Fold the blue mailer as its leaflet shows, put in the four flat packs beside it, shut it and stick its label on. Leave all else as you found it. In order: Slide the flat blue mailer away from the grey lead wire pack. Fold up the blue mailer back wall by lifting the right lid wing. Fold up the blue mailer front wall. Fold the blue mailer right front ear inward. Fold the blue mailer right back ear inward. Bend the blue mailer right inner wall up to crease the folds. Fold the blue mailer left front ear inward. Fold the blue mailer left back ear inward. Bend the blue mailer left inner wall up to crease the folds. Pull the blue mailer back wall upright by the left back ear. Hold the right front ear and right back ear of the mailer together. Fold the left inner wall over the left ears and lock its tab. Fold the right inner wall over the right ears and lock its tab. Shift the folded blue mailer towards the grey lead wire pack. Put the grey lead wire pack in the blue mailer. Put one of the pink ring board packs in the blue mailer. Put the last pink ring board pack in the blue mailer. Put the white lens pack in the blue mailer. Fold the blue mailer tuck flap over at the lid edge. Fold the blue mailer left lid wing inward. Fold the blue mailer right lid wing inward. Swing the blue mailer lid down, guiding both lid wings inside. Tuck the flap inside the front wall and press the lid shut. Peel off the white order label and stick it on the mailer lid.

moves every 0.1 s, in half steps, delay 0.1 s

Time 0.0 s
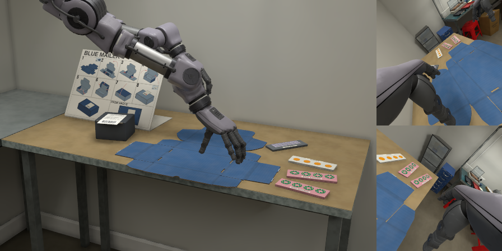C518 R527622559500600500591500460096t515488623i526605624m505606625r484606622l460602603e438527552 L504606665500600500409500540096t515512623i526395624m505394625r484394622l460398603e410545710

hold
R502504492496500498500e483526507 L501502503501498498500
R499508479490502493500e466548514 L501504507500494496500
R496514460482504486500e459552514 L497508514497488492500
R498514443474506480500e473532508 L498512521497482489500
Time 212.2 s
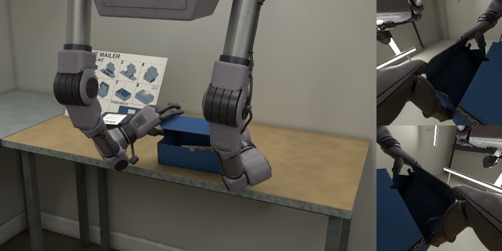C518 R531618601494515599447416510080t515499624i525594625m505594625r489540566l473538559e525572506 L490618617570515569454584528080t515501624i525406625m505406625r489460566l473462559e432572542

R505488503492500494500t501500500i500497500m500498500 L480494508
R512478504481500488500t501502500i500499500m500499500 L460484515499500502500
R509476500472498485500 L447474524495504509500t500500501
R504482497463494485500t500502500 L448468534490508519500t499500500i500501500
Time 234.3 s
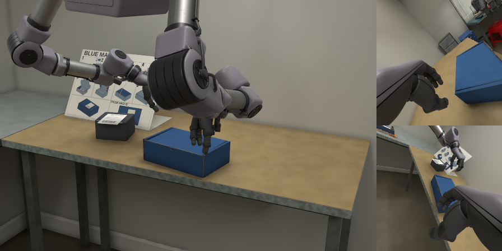C518 R512614550494600498465500594052t515514624i524581625m505580626r489540566l473538559e500548460 L478615650536593506407535514034t515478624i523429625m505429625r489460566l473462559e377560612

R503496463504488488500 L403506539502458470500i500499500m500500501
R503498481 L404508538501458471500
R500500496 L404508538501458471500
L404508538501458471500
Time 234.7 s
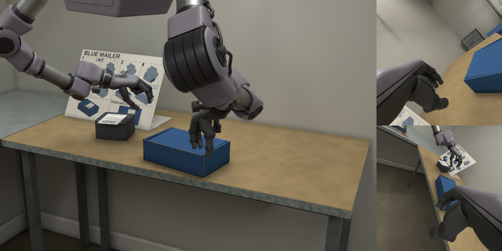C518 R513613544500600500459500591052t515514624i524581625m505580626r489540566l473538559e507537451 L459615657552583517417554489035t515478625i523428625m505428626r489460566l473462559e365550601

L399508538502456470500
L400508536502456470500
L397508537501454469500
L399506538501454469500
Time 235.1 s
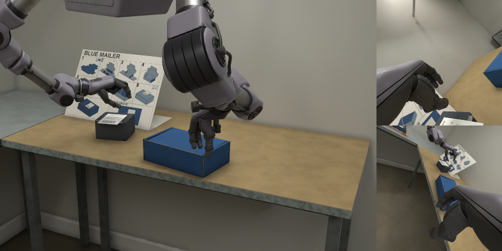C518 R513613544500600500459500591052t515514624i524581625m505580626r489540566l473538559e506537452 L440615666563570534438571468035t515478625i523428625m505428626r489460566l473462559e361545596

L402506537501456469500
L402506537501456469500
L402506537501456469500
L402506537501456469500
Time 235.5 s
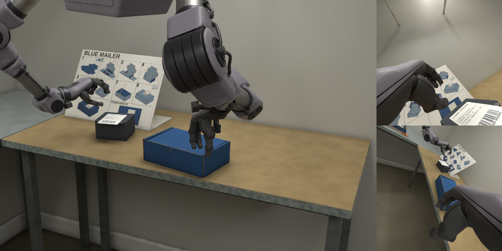C518 R513613544500600500459500591052t515514624i524581625m505580626r489540566l473538559e506537452 L421614674564555553468582453035t515478625i523428625m505428626r489460566l473462559e361545595

L406508537501456469500
L411512541500460470500
L420518544500466475500
L453528543500478487500
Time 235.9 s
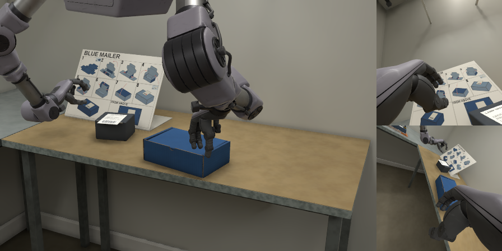C518 R513613544500600500459500591052t515514624i524581625m505580626r489540566l473538559e506537452 L402615683558542570500586449035t515478625i523428625m505428626r489460566l473462559e364549596

L484532535
L501524521
hold
hold
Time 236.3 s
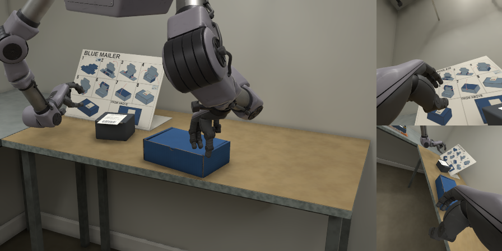C518 R513613544500600500459500591052t515514624i524581625m505580626r489540566l473538559e506537452 L398619689555539574507586449035t515478625i523428625m505428626r489460566l473462559e370555601

hold
B500499500
B501492503
B503481508
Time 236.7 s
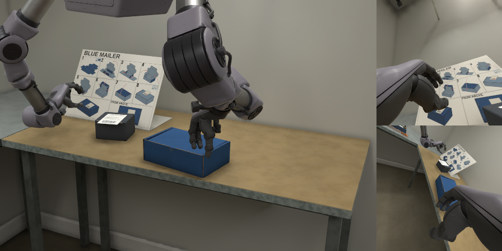C518 R513613544500600500459500591052t515514624i524581625m505580626r489540566l473538559e506537451 L398620689555540574507586449035t515478625i523428625m505428626r489460566l473462559e370555600

B506467513
B508455517
B510444521
B511439524
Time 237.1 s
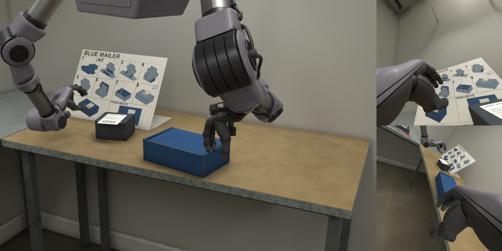C518 R525613537500600500456500590052t515514624i524581625m505580626r489540566l473538559e519537446 L405620678552540576509586449035t515478625i523428625m505428626r489460566l473462559e379555590

B512435525
B512434526
B512437525
B511443522
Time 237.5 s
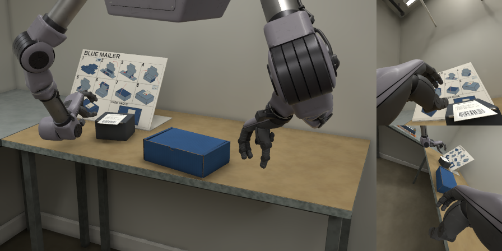C518 R549613527500600500449500586052t515514624i524581625m505580626r489540566l473538559e549537435 L419620658546540579512586450035t515478625i523428625m505428626r489460566l473462559e398555570

L496498503500500500500 B509452518
B506463515
B504475510
B502489505
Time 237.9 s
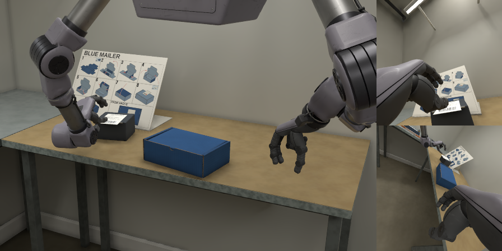C518 R566613520500600500445500584052t515514624i524581625m505580626r489540566l473538559e573537429 L429620644542540582515585450035t515478625i523428625m505428626r489460566l473462559e415555554

hold
hold
hold
hold
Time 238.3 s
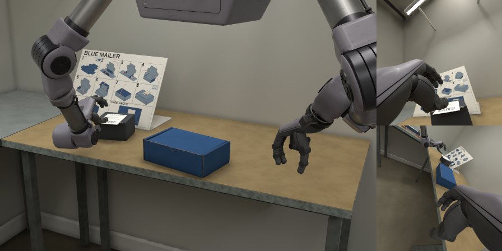C518 R567613520500600500445500583052t515514624i524581625m505580626r489540566l473538559e576537428 L429620644542540582515586451035t515478625i523428625m505428626r489460566l473462559e417555552

hold
hold
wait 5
L500512504t500496500i500503500m500503500
L498524508t500495500i499505500m500505500
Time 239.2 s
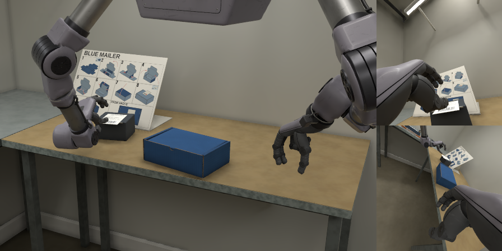C518 R567613520500600500445500583052t515514624i524581625m505580626r489540566l473538559e576537428 L430620644542540582515586451035t515478625i523428625m505428626r489460566l473462559e417555552

L498534512t500498500i500501500m500501500
L497538514t500494499i500503500m500503499r500500499
L497540519t500499500m500502500r500501500
L500538522t500495499i500504499m500503499r500500499
